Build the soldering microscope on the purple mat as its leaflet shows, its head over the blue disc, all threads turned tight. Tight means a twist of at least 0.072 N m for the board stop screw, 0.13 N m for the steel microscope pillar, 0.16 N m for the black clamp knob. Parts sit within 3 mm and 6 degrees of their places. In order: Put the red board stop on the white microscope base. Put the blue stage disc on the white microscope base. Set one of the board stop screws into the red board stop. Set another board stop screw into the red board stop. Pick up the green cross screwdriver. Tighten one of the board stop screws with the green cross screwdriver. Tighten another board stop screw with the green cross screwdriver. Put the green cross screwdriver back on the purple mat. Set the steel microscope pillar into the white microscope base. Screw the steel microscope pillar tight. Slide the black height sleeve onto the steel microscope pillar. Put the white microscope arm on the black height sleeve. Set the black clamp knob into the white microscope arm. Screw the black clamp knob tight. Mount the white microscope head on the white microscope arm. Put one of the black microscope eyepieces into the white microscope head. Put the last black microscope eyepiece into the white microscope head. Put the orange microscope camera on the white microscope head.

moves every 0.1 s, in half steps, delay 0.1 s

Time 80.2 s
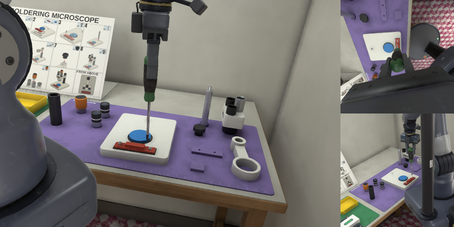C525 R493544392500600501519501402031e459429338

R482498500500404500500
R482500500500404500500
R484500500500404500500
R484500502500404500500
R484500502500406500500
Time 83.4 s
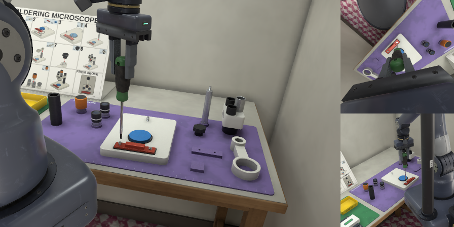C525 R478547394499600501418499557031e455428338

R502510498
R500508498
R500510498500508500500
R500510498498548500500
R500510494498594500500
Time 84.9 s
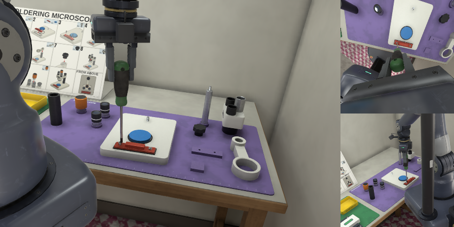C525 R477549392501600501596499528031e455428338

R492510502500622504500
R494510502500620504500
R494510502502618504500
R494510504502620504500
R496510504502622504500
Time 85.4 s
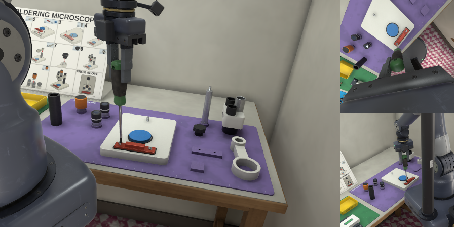C525 R476549393502600500566499425031e455428339

R498510504504620506500
R498510504504620504500
R500510506504620504500
R502510504504622502500
R504510504504620502500
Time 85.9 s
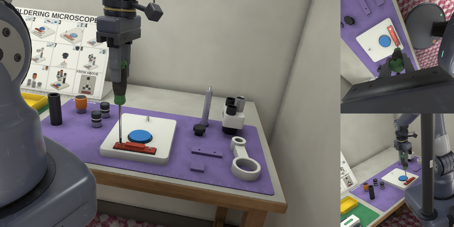C525 R476549394500600499461499408031e455429340

R504510502504620502500
R504510500504620500500
R504510498502622500500
R504510498502612500500
R502510498502570500500
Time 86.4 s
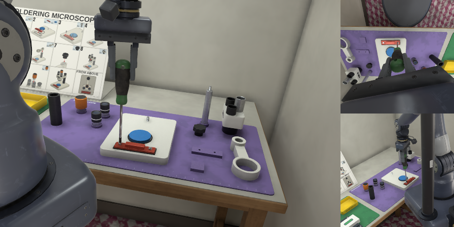C525 R477549394500600499400500494031e456429341

hold
hold
hold
R498500498502476502500
R498490498502448502500
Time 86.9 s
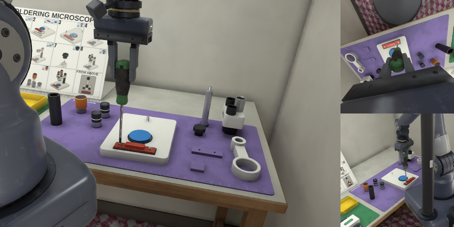C525 R478549394500600500401500512031e456429340

R498486498500424500500
R498490500500410500500
R498494500500404500500
R498496498500402500500
R498496498500400500500
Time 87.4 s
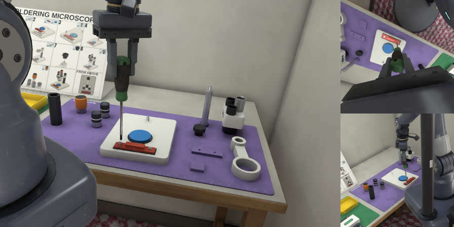C525 R477547394500600500421500439031e455428338

R498498498500402500500
R498498498500402500500
R498498498500400500500
R498496498500402500500
R498498498500402500500
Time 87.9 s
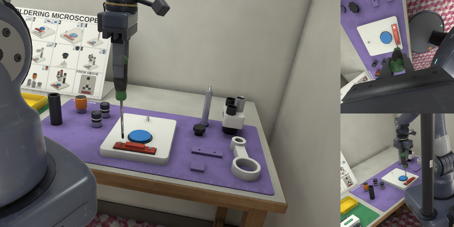C525 R476546394500600500503500400031e454428338

R498498500500400500500
R498498500500400500500
R500498498500402500500
R498498498500400500500
R498498498500400500500
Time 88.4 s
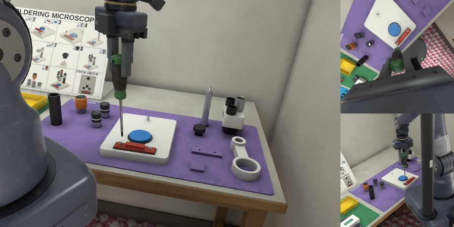C525 R476546394499600500582501443031e454428337

R498498500500402500500
R498498500500402500500
R498498498500400500500
R500498498500402500500
R500498498500402500500
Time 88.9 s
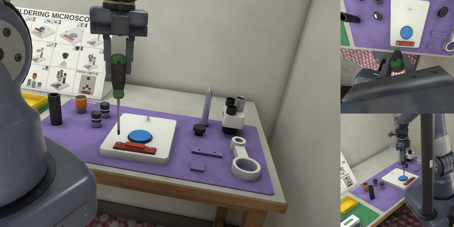C525 R475545394499600500595501532031e454428337

R498498498500400500500
R498498498500400500500
R498498498500400500500
R498498500502400500500
R498498500502398500500
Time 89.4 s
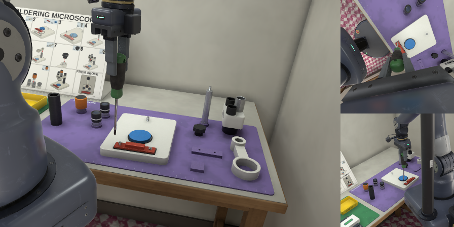C525 R474545394499600500531500595031e454428337

R498498498500400500500
R498498498500400500500
R498498498500400500500
R498498498500402500500
R500498500500414500500
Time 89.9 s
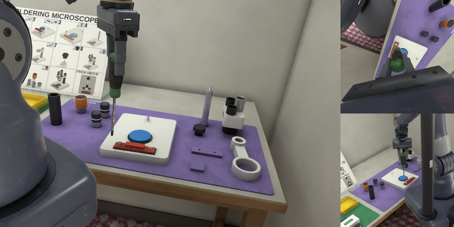C525 R474545394499600500441500581031e453428336

R500498500500446500500
hold
hold
hold
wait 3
R508504490
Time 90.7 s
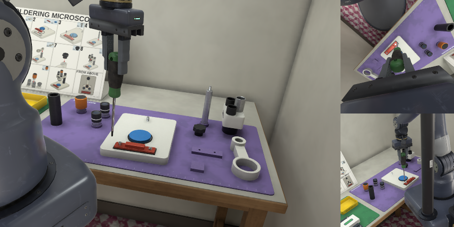C525 R474545394500600500418500557031e453428336

R514510484
R512514488
R506514494
R502514498500498500500
R500512500
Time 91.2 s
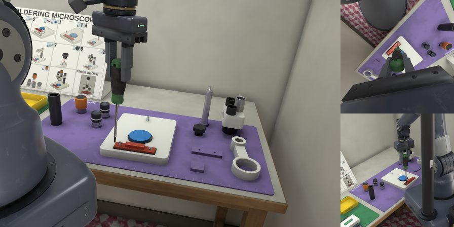C525 R476548392499600500418500557031e454428337

R500508500
R500506498500508500500
R500502500500550500500
R498500504500596500500
R496498506500616500500
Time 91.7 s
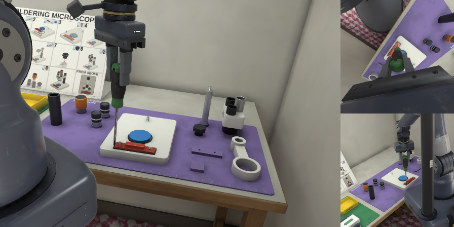C525 R476550392499600500435500576031e455428339

R496498506500618500500
R498500504500618500500
R500500504500618500500
R502498506500618500500
R504498506500618500500
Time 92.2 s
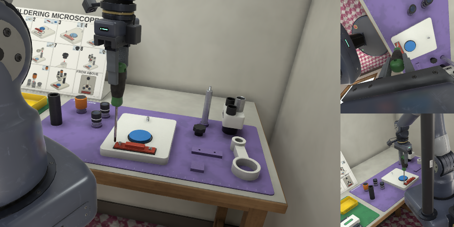C525 R475550394499600500539500592031e455429340

R506500504500620500500
R506500502500618500500
R506500500500620500500
R508498500500620500500
R508498500500620500500
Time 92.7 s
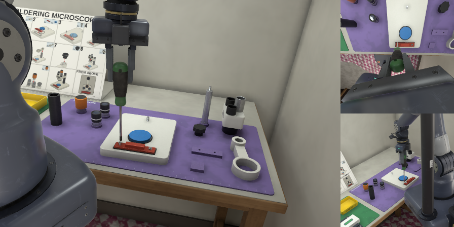C525 R476550395500600500600500505031e456429341

R506498498500618500500
R506500496500620500500
R506500494500620500500
R504500492500620500500
R504498492500618500500
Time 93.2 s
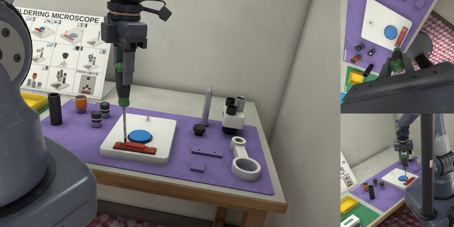C525 R478550394499600500548500412031e456429342

R504498492500620498500
R502498492500620498500
R500500492498618498500
R498500492498620498500
R496500492500618498500
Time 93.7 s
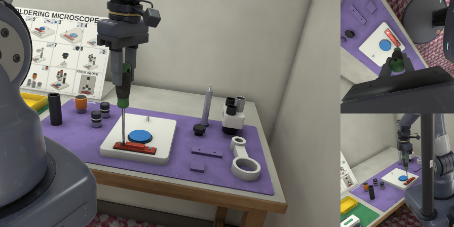C525 R478550393499600500442499418031e456429340

R494498494502622500500
R494498496502620500500
R494498498500612500500
R496498498500572500500
hold
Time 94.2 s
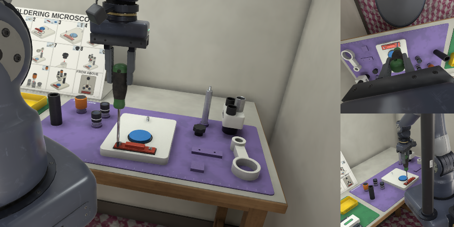C525 R476550392500600500401500510031e455428339

hold
R502500500500500502500
hold
R500500498500500500500
R500498498
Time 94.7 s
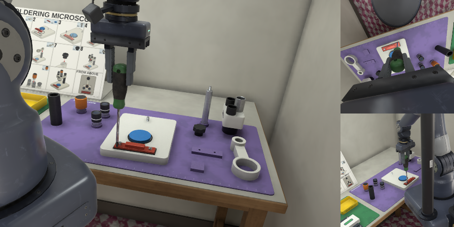C525 R477550392499600500401499515031e455428339

hold
R502492500
R502488500500492500500
R502492500500454500500
R504498500500412500500
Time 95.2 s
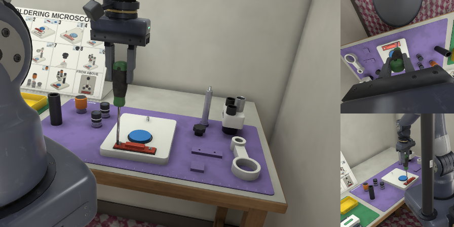C525 R477549392499600500400499508031e455428338

R506500500500390500500
R506498502500388500500
R506498502500386500500
R504500504500386500500
R502500504500386500500
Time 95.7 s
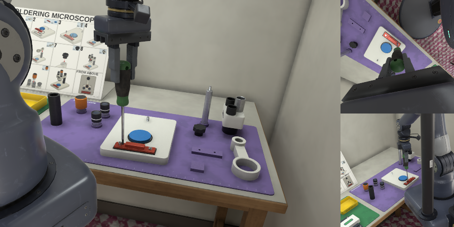C525 R478549392500600500441500420031e455428339

R502498506500384500500
R502498506500386500500
R500500506500386500500
R498500504502386498500
R496498504502384498500
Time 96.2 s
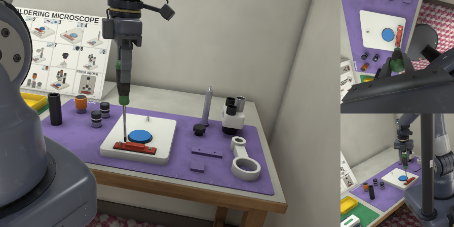C525 R478549394499600500542500409031e456429340

R496498502500384500500
R496500502498386500500
R494500500500388500500
R492498500500386500500
R494498498500386500500
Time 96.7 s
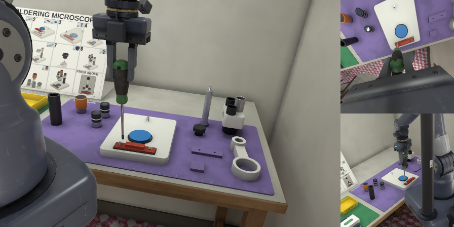C525 R476549395500600500600501494031e456429340

R494498496500386500500
R496500494500388500500
R496500494500388500500
R498498494500388500500
R498498492500394500500
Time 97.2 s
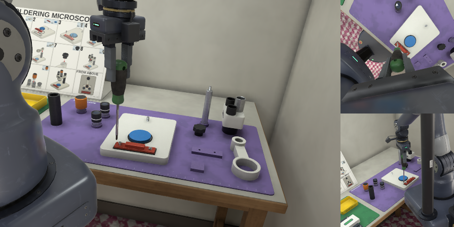C525 R475549394499600500553500585031e455429340

R500504494500434500500
R500508498
R500508500
R502506500500508500500
R502502500500546500500
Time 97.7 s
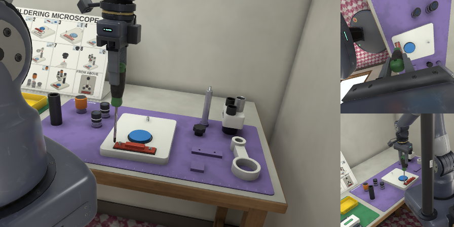C525 R475550393500600500516500599031e455429340

R502500504500590500500
R502500504500610500500
R506500504500614500500
R508500504500612498500
R510500504500614496500
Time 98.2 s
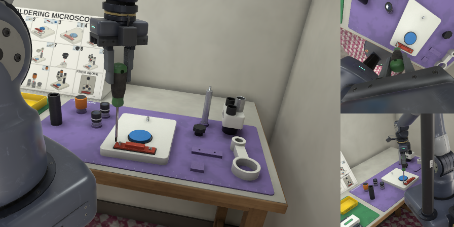C525 R475551394498600500586502552031e456429342

R510498502500614496500
R506498498500616498500
R506498498500614500500
R506500498502614500500
R506500496502614500500
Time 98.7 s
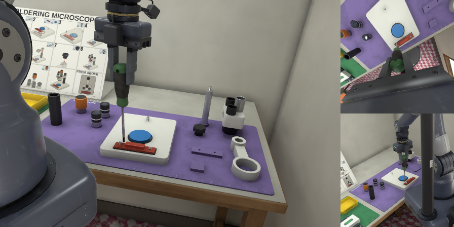C525 R477551395500600500586500449031e456429342

R506498494500612500500
R504498492500614502500
R502500490498614502500
R500500488496614500500
R500502488496614500500
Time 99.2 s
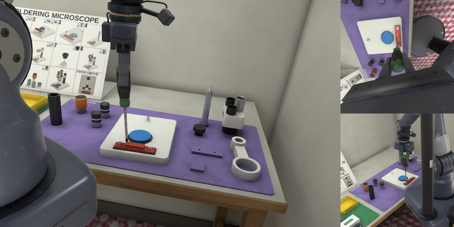C525 R478551394499600502497502400031e456429341

R498502484494614502500
R496502484492616504500
R492502484492616504500
R490502486492612506500
R490502490494612506500
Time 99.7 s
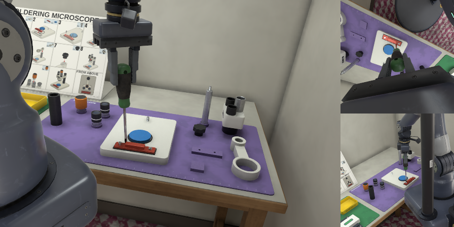C525 R478550392501600502411502455032e456428339

R494502496498608502500
R496502496498566500500
R498502496498524502500
R498502498
hold
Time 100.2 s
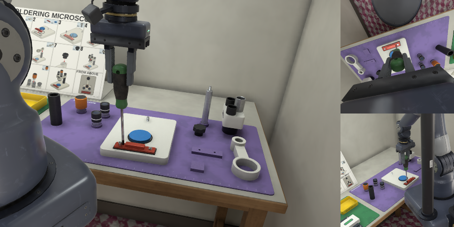C525 R477550392500600501401500516032e455428339

hold
R498496498
R500490498500490502500
R502490498500452502500
R504494500500410500500
R506498502500390500500
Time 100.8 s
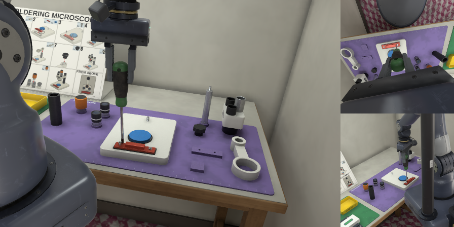C525 R477549391499600500400499491032e455428338

R506500502500386500500
R506500504500386500500
R504498504500386500500
R502498504500386500500
R502500504500386500500
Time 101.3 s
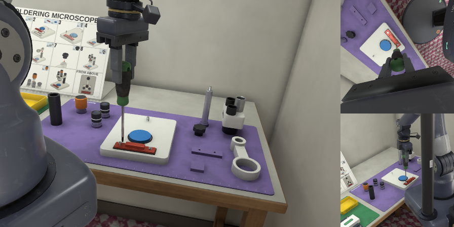C525 R478549393500600500460500408032e456428339

R500500506500386500500
R498498506500386500500
R498498506500386500500
R498500504500388500500
R496500502500386500500
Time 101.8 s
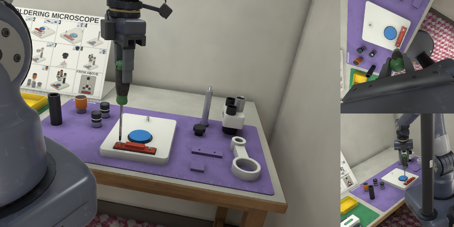C525 R478549395500600500561500421032e456429340

R494498500500386500500
R494498500500384500500
R494498500500386500500
R494500498500386500500
R494500496500386500500
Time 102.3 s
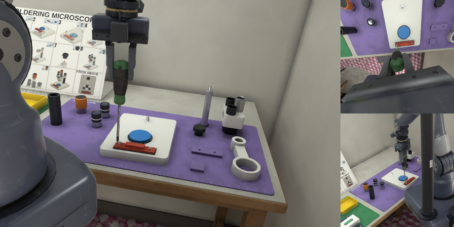C525 R476549395500600500599500515032e455429340

R494498494500384500500
R496498494500386500500
R498498494500386500500
R500500494500394500500
R500504494500432500500
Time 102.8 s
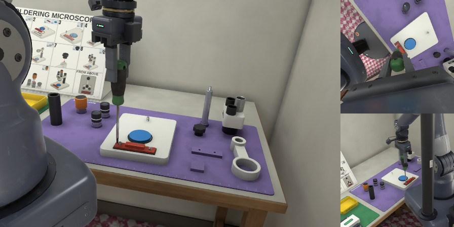C525 R475549394499600500535500594032e455428340

R500508496
R500508498
R500506500500508500500
R502504502500546500500
R502504504500590500500
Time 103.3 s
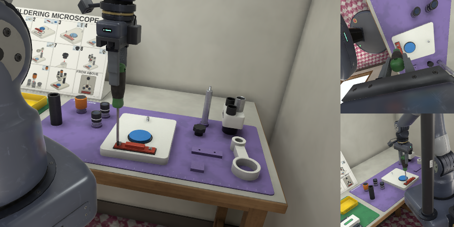C525 R475550393500600500522500598032e455429340

R504504506502610500500
R504504506502616500500
R506504506502618500500
R506504504504616500500
R508504502504616500500
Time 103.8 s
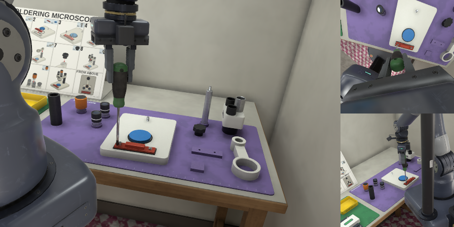C525 R476550395499600499595501533032e456429342

R508504502502616498500
R508504500502614498500
R506504498502616498500
R506504496502616500500
R506504496502616500500
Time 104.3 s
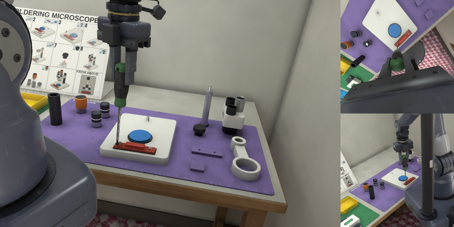C525 R477550394500600499574500433032e456429342

R504504494502618500500
R502504494502618500500
R500504494502614500500
R500504496502614500500
R498504496504618500500
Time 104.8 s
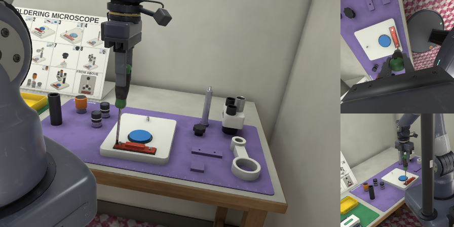C525 R478550393500600499476498403031e456429341

R498504496504616500500
R496504498504616498500
R496504496502616498500
R496504498502614498500
R496504498502608498500
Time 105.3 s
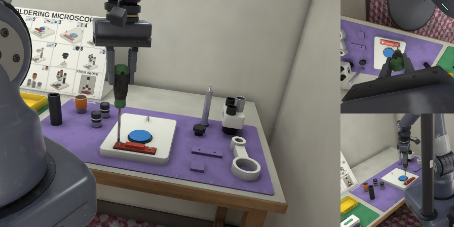C525 R477551391499600500403499475031e456429340

R498504500500568498500
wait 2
R504504500
R504502500
R504496500
R504490500500494496500
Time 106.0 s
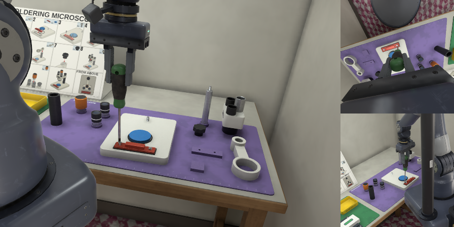C525 R476550391498600500401498515031e456429340

R504490500500454498500
R506494500500410500500
R506498500500388502500
R506500502500386502500
R506500504500386500500
